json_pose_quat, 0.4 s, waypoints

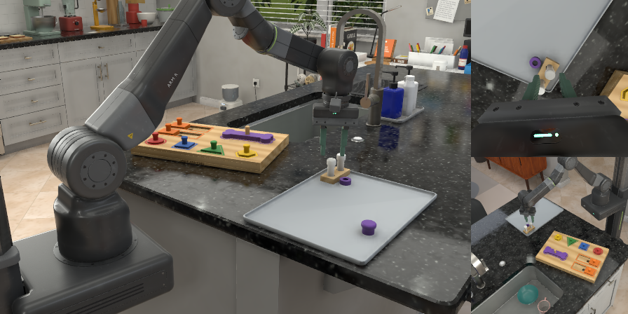R 689 -60 89, 0 0 -100, -72 70 0, 38. Base. Camera -248 -881 531, 56 75 -35, 80 -60 -1
{"arm": {"position": [0.689, -0.060, 0.089], "rotation": [0.001, 0.388, -0.922, -0.001], "gripper": 0.038}, "base": [0.000, 0.000, 0.000]}

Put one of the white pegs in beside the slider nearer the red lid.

{"arm": {"position": [0.688, -0.059, 0.060], "rotation": [0.000, 0.388, -0.922, 0.000]}}
